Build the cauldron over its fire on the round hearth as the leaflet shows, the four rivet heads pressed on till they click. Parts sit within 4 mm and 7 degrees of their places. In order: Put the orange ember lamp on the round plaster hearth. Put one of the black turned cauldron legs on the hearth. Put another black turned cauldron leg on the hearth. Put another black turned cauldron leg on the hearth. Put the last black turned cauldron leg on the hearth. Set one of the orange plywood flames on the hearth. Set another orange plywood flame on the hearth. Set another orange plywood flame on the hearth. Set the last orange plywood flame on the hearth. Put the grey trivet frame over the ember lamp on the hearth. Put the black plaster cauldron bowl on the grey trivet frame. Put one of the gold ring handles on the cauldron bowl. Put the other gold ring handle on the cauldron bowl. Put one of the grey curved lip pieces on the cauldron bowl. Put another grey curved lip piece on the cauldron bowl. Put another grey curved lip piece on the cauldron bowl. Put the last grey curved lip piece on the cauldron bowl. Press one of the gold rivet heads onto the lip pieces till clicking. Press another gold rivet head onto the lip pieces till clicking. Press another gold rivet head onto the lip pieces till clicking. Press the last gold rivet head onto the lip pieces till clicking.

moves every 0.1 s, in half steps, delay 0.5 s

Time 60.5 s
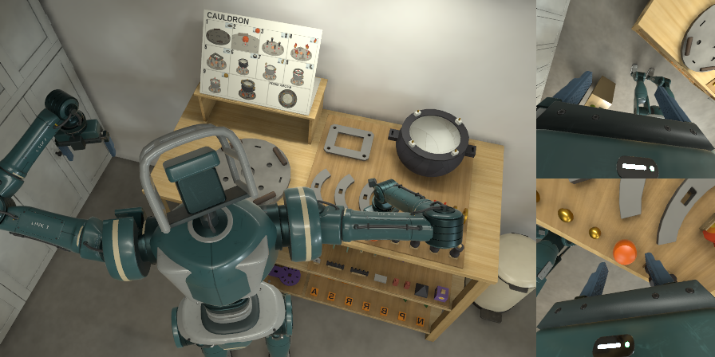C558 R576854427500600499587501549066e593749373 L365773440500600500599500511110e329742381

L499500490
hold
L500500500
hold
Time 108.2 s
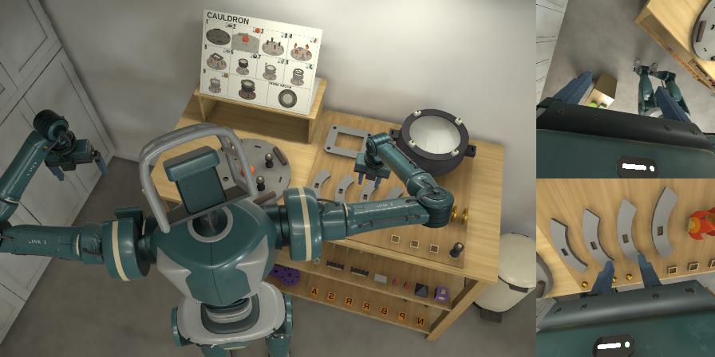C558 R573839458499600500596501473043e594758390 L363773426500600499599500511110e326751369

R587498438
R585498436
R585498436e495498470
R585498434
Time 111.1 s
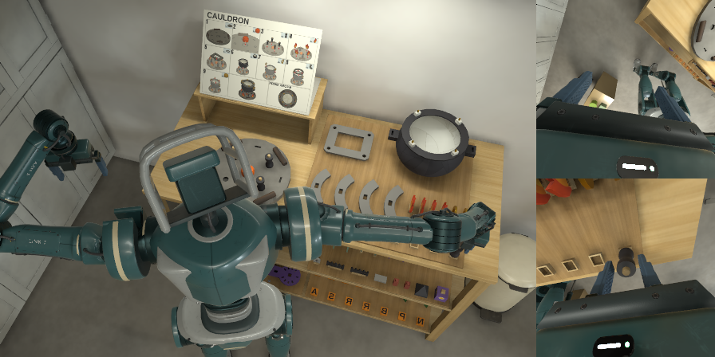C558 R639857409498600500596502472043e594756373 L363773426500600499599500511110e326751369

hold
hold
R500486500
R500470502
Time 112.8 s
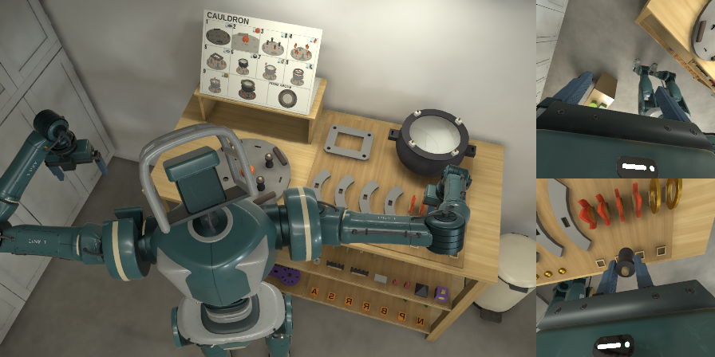C558 R617835430499600499596501472029e592746368 L363773426500600499599500511110e326751369

R407498558
R404500554
R404500552
R404502550
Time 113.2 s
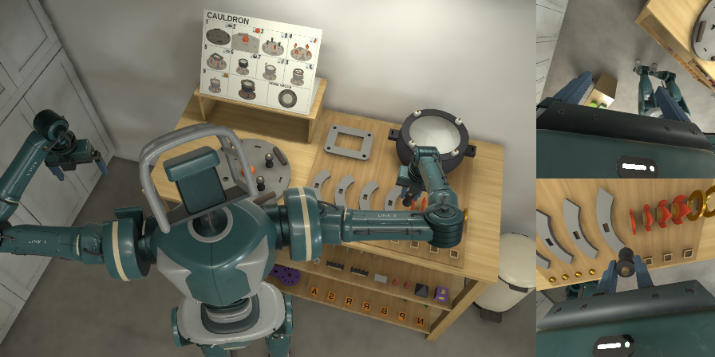C558 R598832444499600499596501472029e593749374 L363773426500600499599500511110e326751369

R402502547
R399502543
R399502541
R399502539
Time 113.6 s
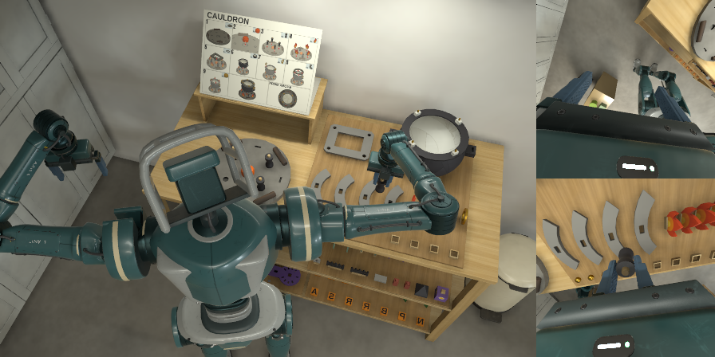C558 R577831456499600499596501472029e594755385 L363773426500600499599500511110e326751369

R399502535502498500500
R396502531e460530576
R394502529e454526576
R396500527e448524575
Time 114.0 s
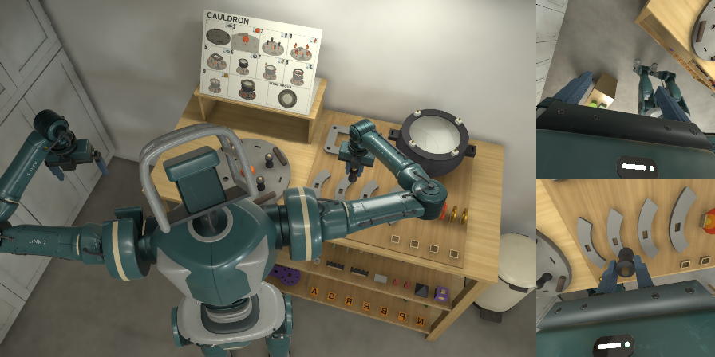C558 R555832466499600499596501472029e592764400 L363773426500600499599500511110e326751369

R393502521
R393502519
R393502517
R393502513
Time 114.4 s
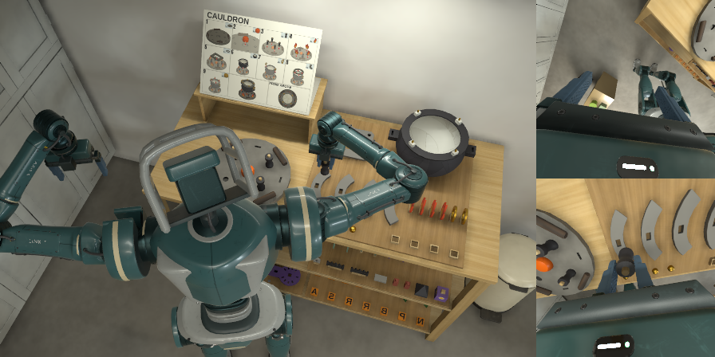C558 R533832474499600500596501473029e585772417 L363773426500600499599500511110e326751369

R393504511
R392504507
R392506505e414508546
R392508503
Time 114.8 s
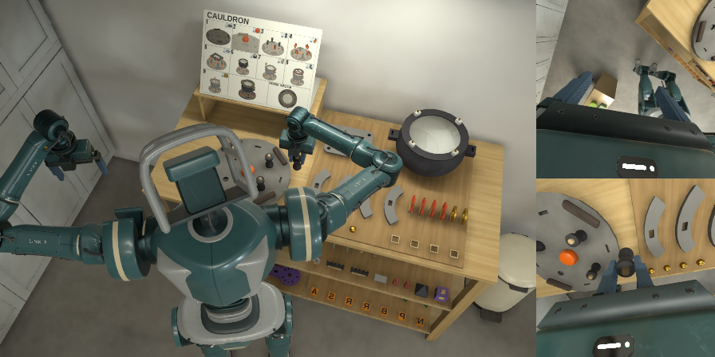C558 R509833479499600500596501473029e572778433 L363773426500600499599500511110e326751369

R392510501
R391514497
R395518495
R409530494
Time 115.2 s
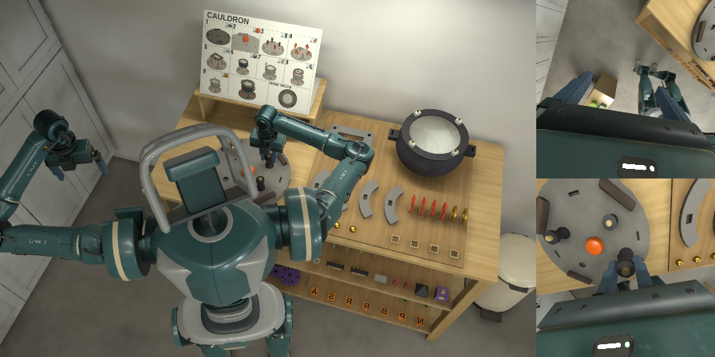C558 R485833481499600499596501473029e554783446 L363773426500600499599500511110e326751369

R425542494
R453552496
R480554498e479518494
R496544500e492512497
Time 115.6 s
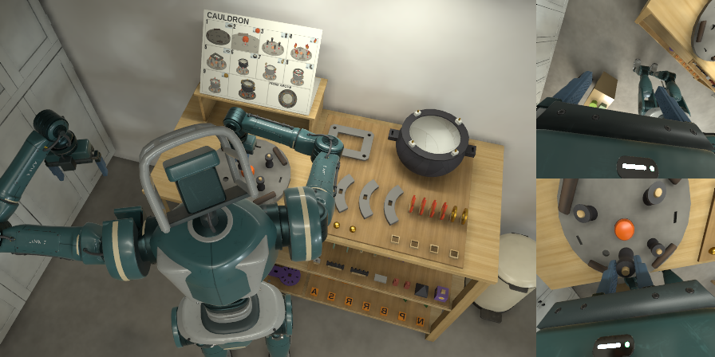C558 R461836481499600499596501473029e534785453 L363773426500600499599500511110e326751369

R500528500
R500514500
hold
hold
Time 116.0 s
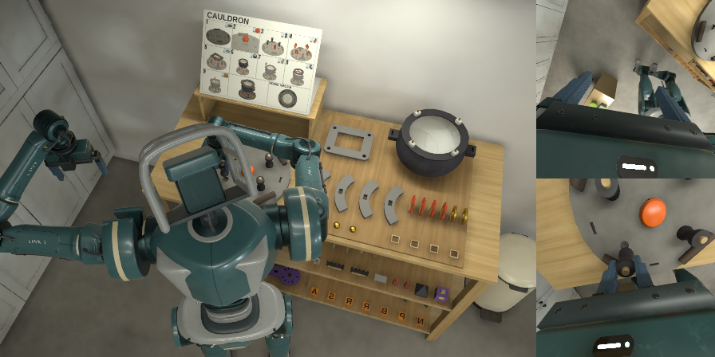C558 R447846480499600499596501473029e518789453 L363773426500600499599500511110e326751369

hold
hold
R502500502
R505502506500500502500
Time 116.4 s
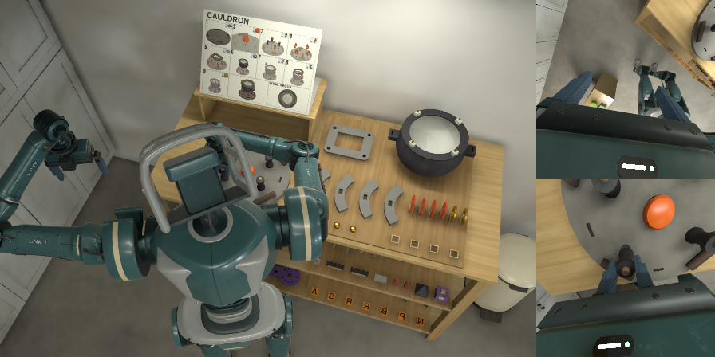C558 R447851480499600499596501473029e517791453 L363773426500600499599500511110e326751369

R505506508
R502508504500500502500
R498510502
R500512500
R500512498
R500512500
R500512500
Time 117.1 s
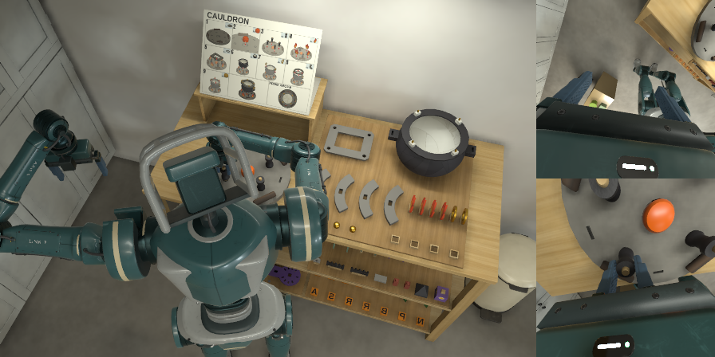C558 R448852481498600499596502473029e518791452 L363773426500600499599500511110e326751369

R500508500
R502504500
hold
hold
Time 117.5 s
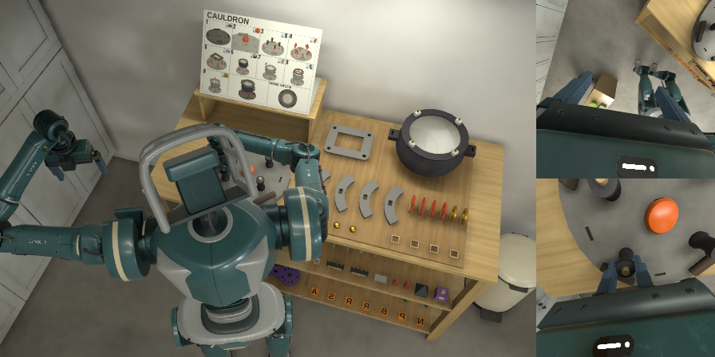C558 R447855481497600500596503473029e518793452 L363773426500600499599500511110e326751369

R500500500500500500500
hold
hold
hold
R500500500500500500514
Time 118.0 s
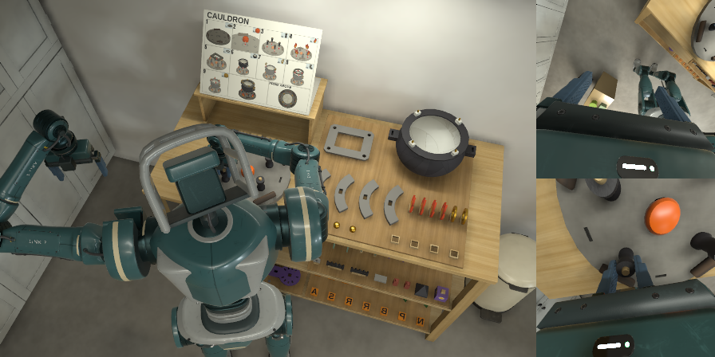C558 R447856481497600500596503473029e517793452 L363773426500600499599500511110e326751369

hold
hold
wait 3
R500488500
R500474500
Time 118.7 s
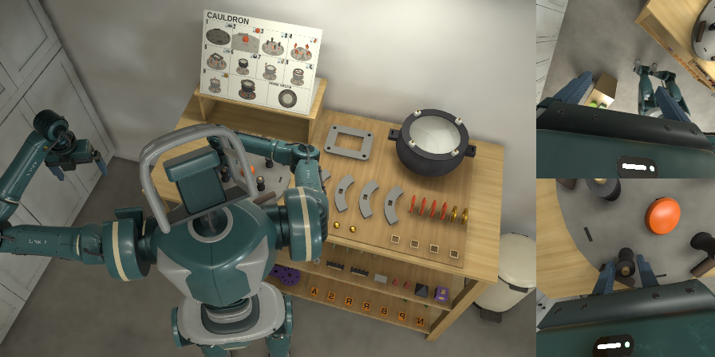C558 R447856481497600500596503473042e517793452 L363773426500600499599500511110e326751369

R500454502
R506440501500500500475
R526444500
R552460500
R580474499
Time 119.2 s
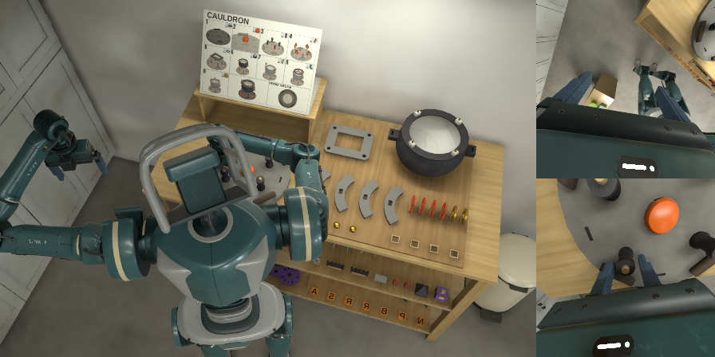C558 R447854481497600500596503473043e518793452 L363773426500600499599500511110e326751369

R598482498498500498500e589486488
R606492497e595488480
R606496497e594490472
R608498493e593490464
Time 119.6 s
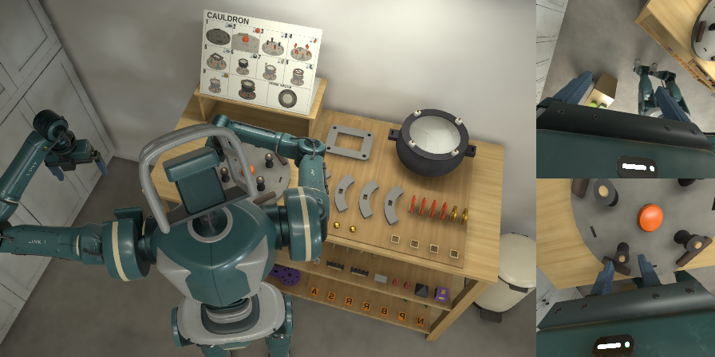C558 R452842481497600500596503473043e521789454 L363773426500600499599500511110e326751369

R610498493e591488458
R608500491e584486455
R607498489e580482449
R607498489e577478443
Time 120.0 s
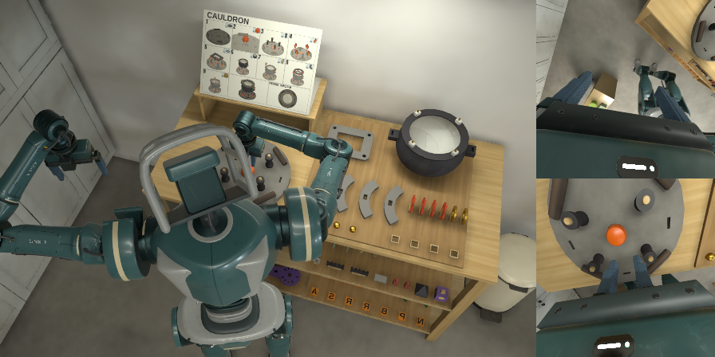C558 R473839481497600500596503473023e540786451 L363773426500600499599500511110e326751369

R607498487
R607498485
R607498485
R605498483
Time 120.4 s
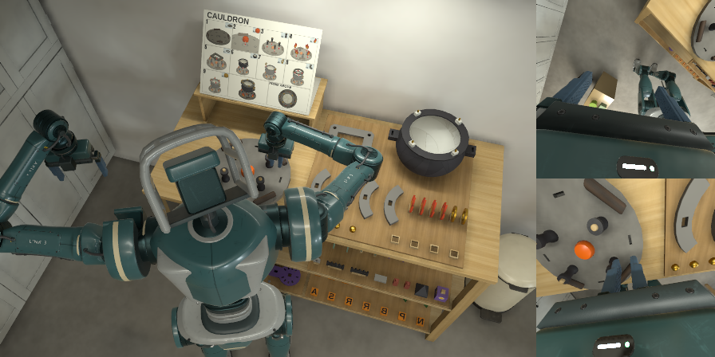C558 R497839479497600500596503473018e560784441 L363773426500600499599500511110e326751369

R607496481
R607498479
R607498479500502498500
R606498477
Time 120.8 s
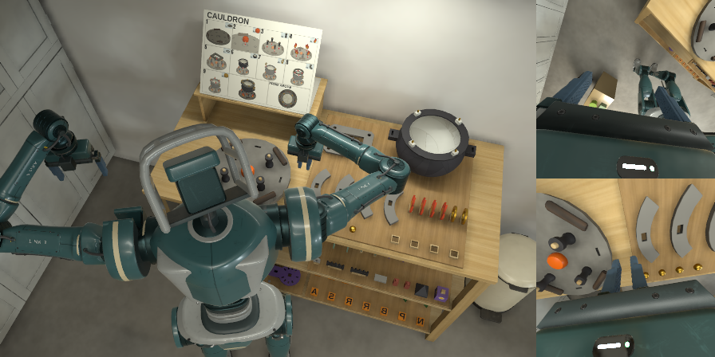C558 R521838476497600500596503473018e577779428 L363773426500600499599500511110e326751369

R606498475
R604498473
R604496473
R604496471
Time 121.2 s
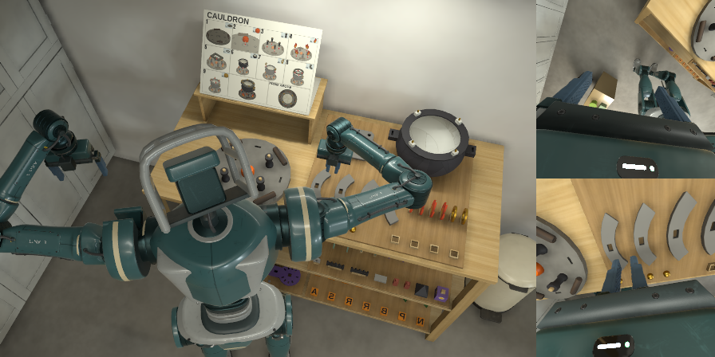C558 R545837471498600500596502473018e587772412 L363773426500600499599500511110e326751369

R604498469
R602500467
R602500467500500498500
R600504467
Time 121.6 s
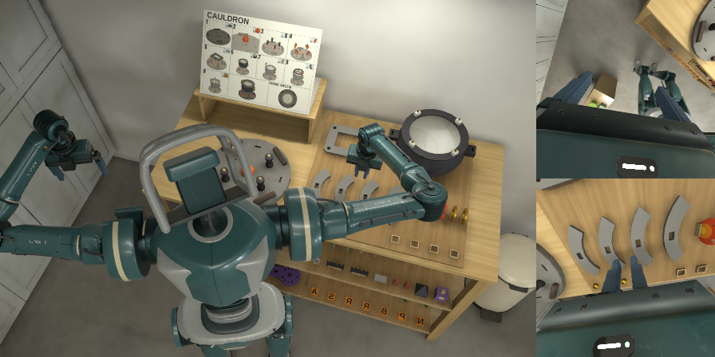C558 R568837466498600500596502472018e593764399 L363773426500600499599500511110e326751369

R592510468
R570522474
R545532482
R521532492
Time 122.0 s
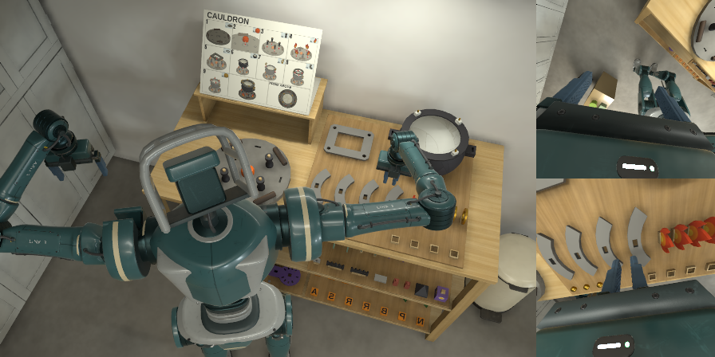C558 R591837459498600500596502472018e594757389 L363773426500600499599500511110e326751369

R508524497
R500512498
R500504500
hold
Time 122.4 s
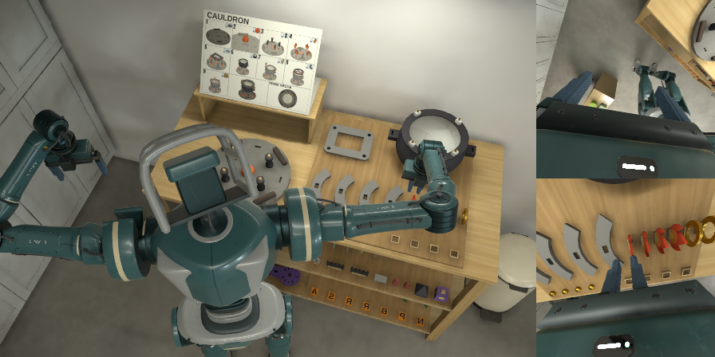C558 R609840452498600500596501472018e594755386 L363773426500600499599500511110e326751369

hold
R498500500
hold
hold
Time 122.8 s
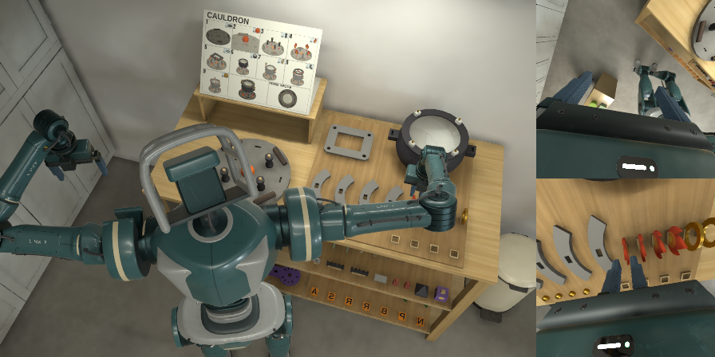C558 R610845452499600500596501472018e594756387 L363773426500600499599500511110e326751369

hold
R500508500
R500518498
R500526498498498500500
R500530498
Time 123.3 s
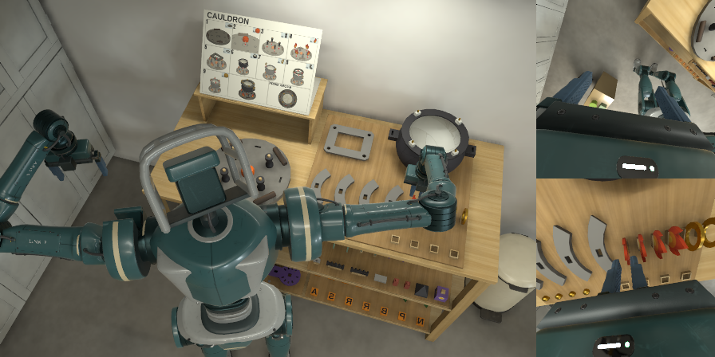C558 R610845452499600500596501472018e594756387 L363773426500600499599500511110e326751369

R500530498
R500530500
R498528500
R500520500
R500510500
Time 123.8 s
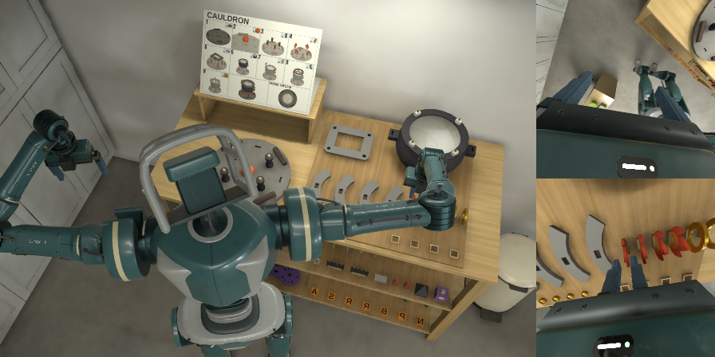C558 R610848452499600499596501473018e594757388 L363773426500600499599500511110e326751369

hold
hold
R500500500500500500482
hold
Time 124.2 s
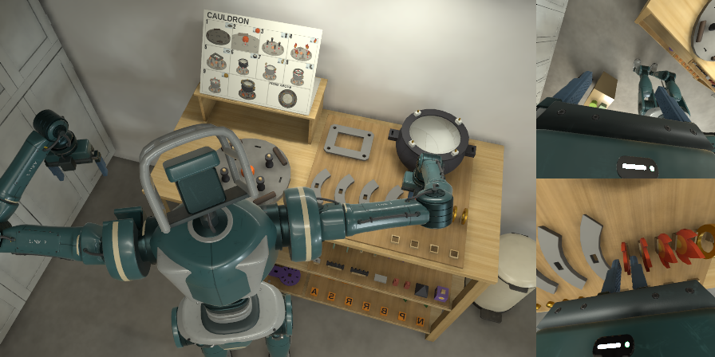C558 R610855451498600499596501473018e594760391 L363773426500600499599500511110e326751369

hold
hold
hold
hold
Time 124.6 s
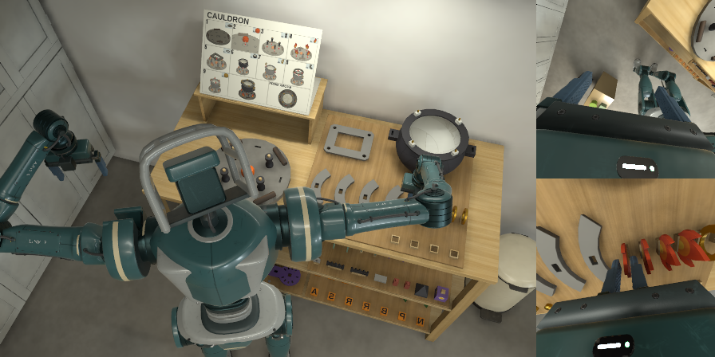C558 R610856451499600499596501473018e594760391 L363773426500600499599500511110e326751369

hold
R500486500
R500468500
R500446500
R496432502e504482472
R483438510500504500500
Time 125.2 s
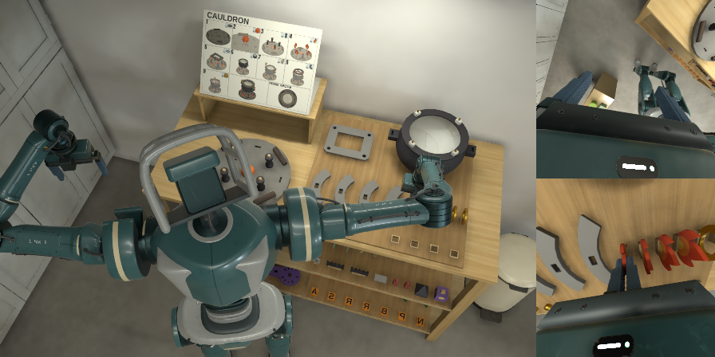C558 R610856451499600499596501473005e594760391 L363773426500600499599500511110e326751369

R464452519500508500500
R436470532500514500500
R415480543500520500500
R404488548500524500500
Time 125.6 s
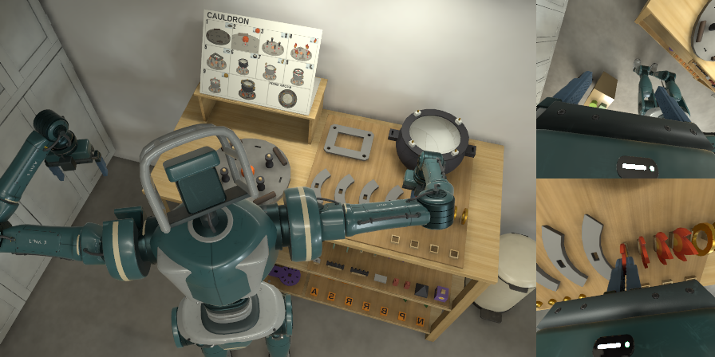C558 R610849451499600499596501473005e594757389 L363773426500600499599500511110e326751369

R400494551500528502500
R400496551500532502500
R400498549500534500500
R402498549500536500500
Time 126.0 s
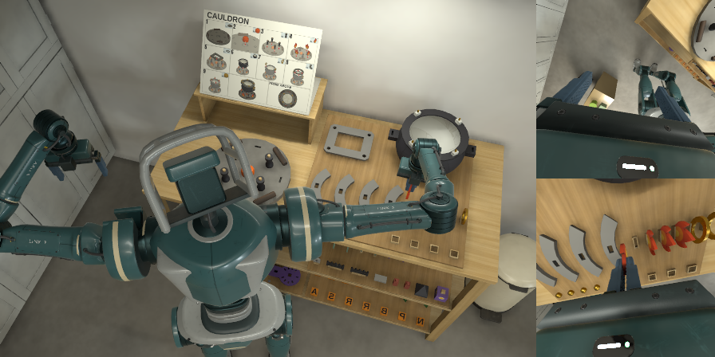C558 R602838456499600499594501467005e594756386 L363773426500600499599500511110e326751369

R402496551500538500500
R404496548500538500500
R406498546500538500500e470526567
R406498546500538502500
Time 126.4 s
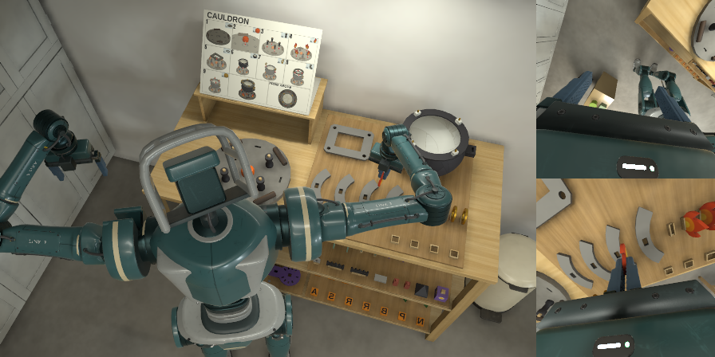C558 R580836466499600499585501448005e593762395 L363773426500600499599500511110e326751369

R408496546502538502500
R409496544500538500500
R409496544500538500500
R408498546500538500500
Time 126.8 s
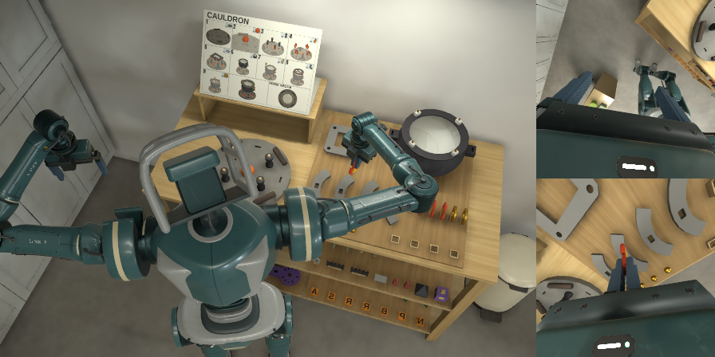C558 R559835477499600499568500426005e589770409 L363773426500600499599500511110e326751369

R408498546500538500500
R404496546502538500500
R404496546502536500500
R402496547500536500500e415504558
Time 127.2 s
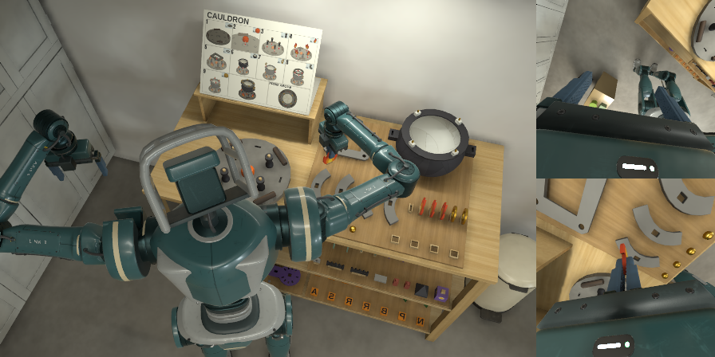C558 R538835487498600499544500410005e580775425 L363773426500600499599500511110e326751369

R402496549500534500500e408496554
R402496549502530500500
R404498546502528500500
R407504544502524500500
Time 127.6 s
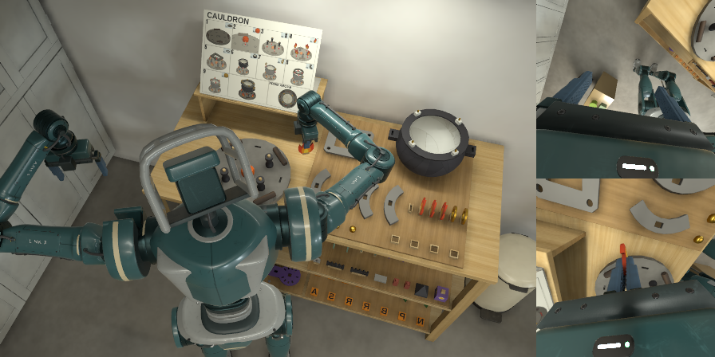C558 R518834498498600500516500401005e565780439 L363773426500600499599500511110e326751369

R415514541502520500500
R434526532502514500500
R462540519502508500500
R485556509
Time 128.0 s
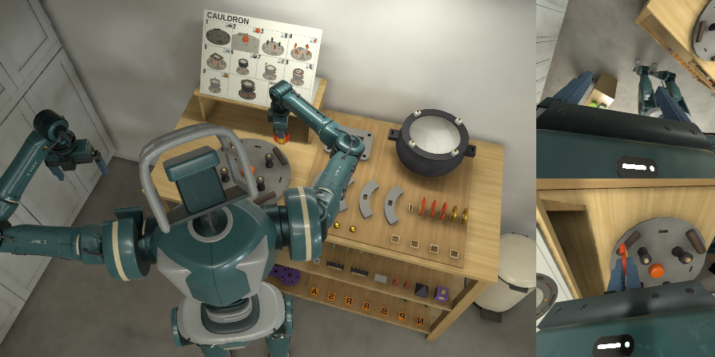C558 R496833508498600499490499401005e545780451 L363773426500600499599500511110e326751369

R496562502
R500550500
R500530500
R500512500
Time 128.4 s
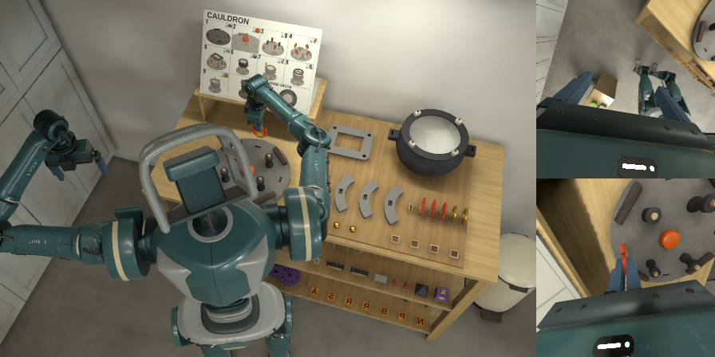C558 R477836517499600499474499403005e522779456 L363773426500600499599500511110e326751369

R500504500
hold
hold
hold
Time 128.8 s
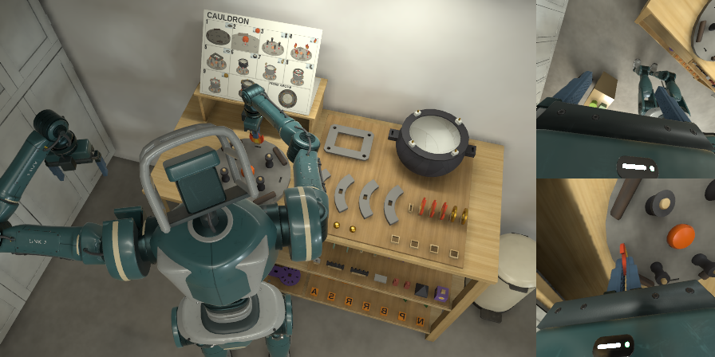C558 R475848518499600500473500404005e516784455 L363773426500600499599500511110e326751369

R500502500
R502506502
R502510502500502500500
R500512502
R500512502
R500510500
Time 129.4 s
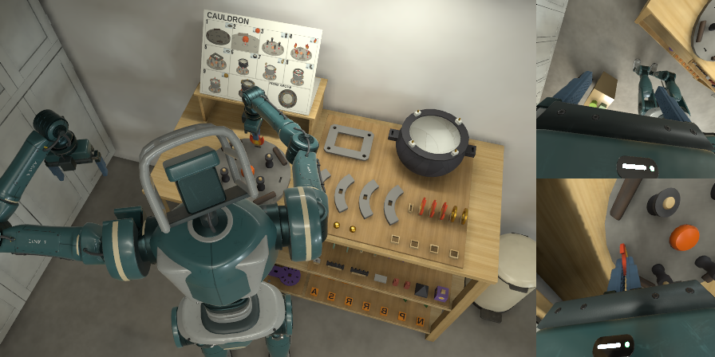C558 R475850518498600500473500404005e515785455 L363773426500600499599500511110e326751369

R500510500
R500512500
R500510500
R500510500
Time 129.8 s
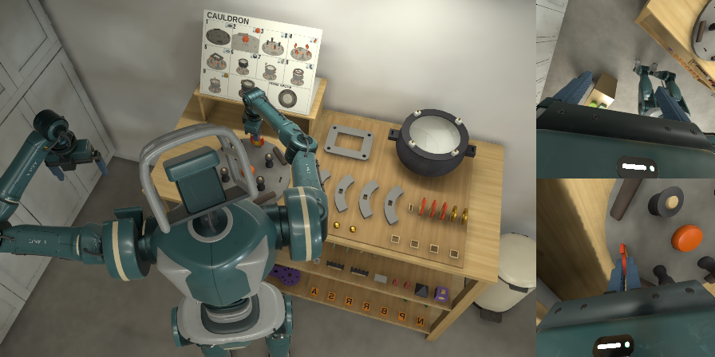C558 R475852519498600500472500404005e514785455 L363773426500600499599500511110e326751369

hold
hold
hold
R500500500
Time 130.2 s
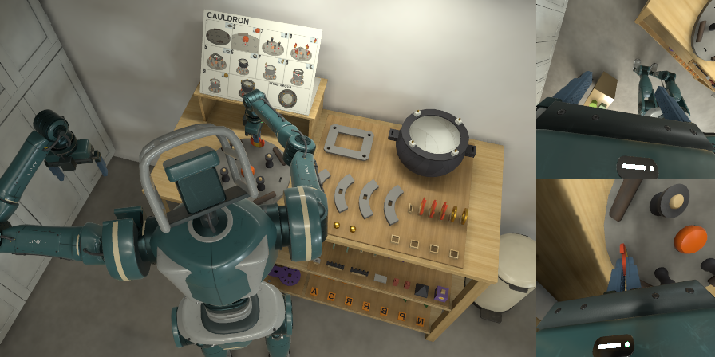C558 R475854519498600500472500404005e513786454 L363773426500600499599500511110e326751369

hold
hold
hold
R500502500500500500513
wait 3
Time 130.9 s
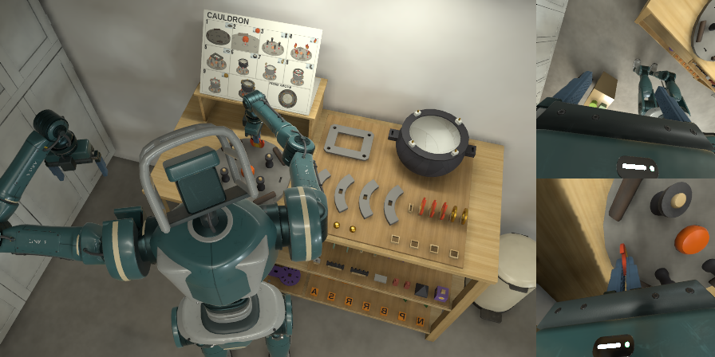C558 R475855519498600500472500404005e513786454 L363773426500600499599500511110e326751369

hold
hold
R500488500
R502472500
R502448500
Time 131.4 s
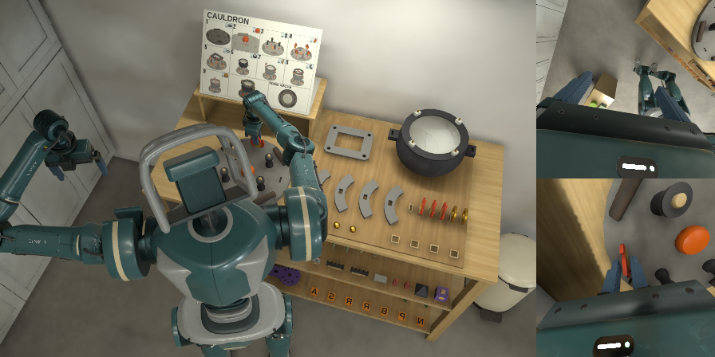C558 R475855519498600500472500404018e512786454 L363773426500600499599500511110e326751369

R502430500498500500500
R508430497
R517442492500496500500
R544460478500490500500
R571474466498486500500e595500488
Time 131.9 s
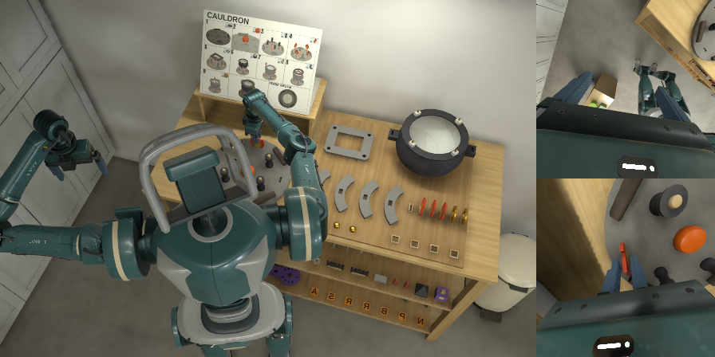C558 R476852519498600500472500404018e514786455 L363773426500600499599500511110e326751369

R589488458498482500500e608502477
R595496456498476500500
R600500453498472500500
R598502453500472500500
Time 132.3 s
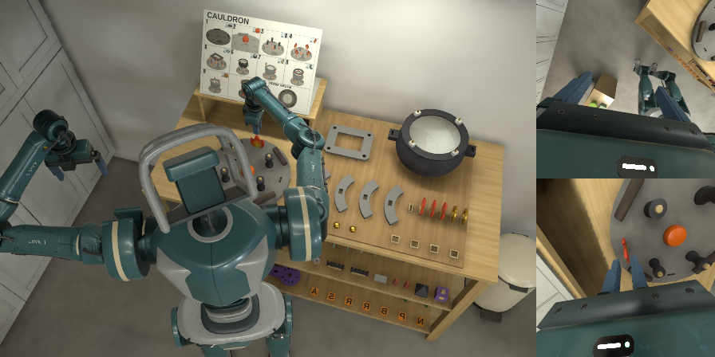C558 R478838518499600500473500404018e521781456 L363773426500600499599500511110e326751369

R598504453500470500500
R598504453498466500500
R598502453498464500500
R598502453498464500500e575478437
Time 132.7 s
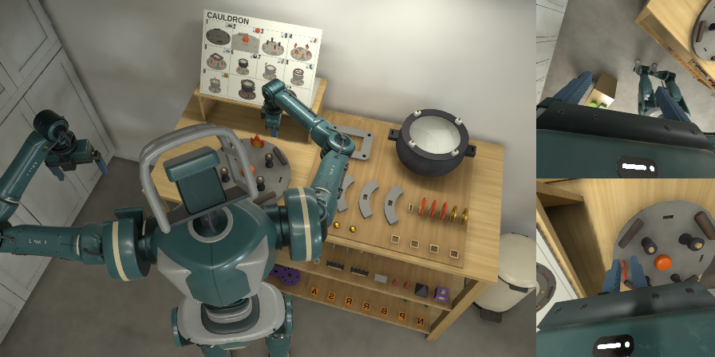C558 R496834509499600500487500401018e544782451 L363773426501600499599500511110e326751369

R596502454498464500500
R597500456500464500500
R597500456500464500500
R594502454498462500500
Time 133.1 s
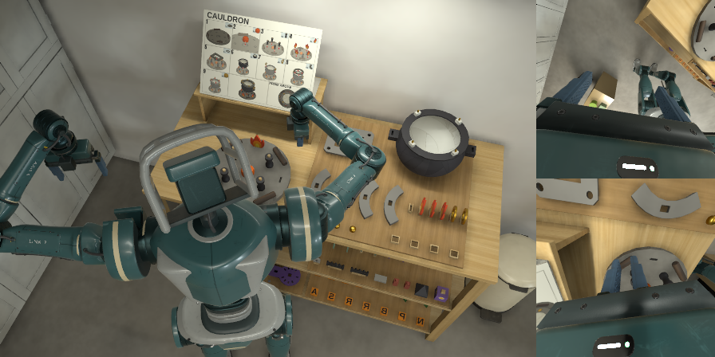C558 R517834499499600500511501401018e564782439 L363773426501600499599500511110e326751369

R594502454498462500500
R595500456500464500500
R596500454500464500500
R596500452500464500500
